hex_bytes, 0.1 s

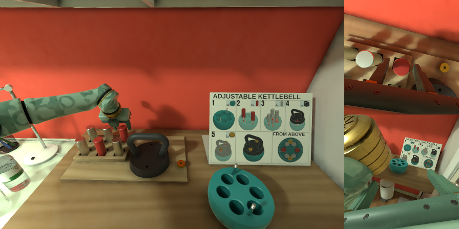R 322 218 -219, -23 19 96, 89 -35 28, 110. L -228 395 542, 0 91 42, 100 0 -1, 53. Base. Head 22 31. Camera 500, 0 52 86, 100 0 0

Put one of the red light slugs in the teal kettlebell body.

8008008008008008000007FE80180C800800800847800800800800800
